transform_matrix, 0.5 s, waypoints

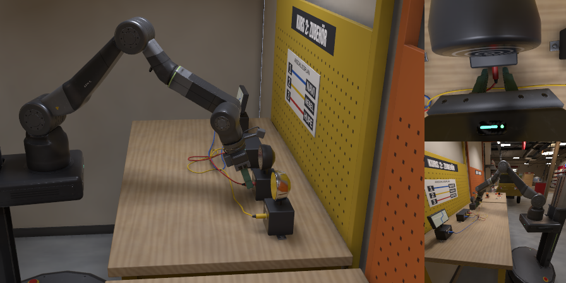R 682 -324 49, 34 -4 -94, -13 -99 0, 31. Base. Camera 252 -1690 744, 21 91 -37, 98 -22 1
matrix: 0.931 -0.128 0.341 0.682 -0.121 -0.992 -0.043 -0.324 0.344 -0.002 -0.939 0.049; gripper: 0.031
base: 0.000 0.000 0.000

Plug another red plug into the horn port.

matrix: 0.932 -0.128 0.340 0.661 -0.121 -0.992 -0.042 -0.321 0.343 -0.002 -0.939 0.084; gripper: 0.064
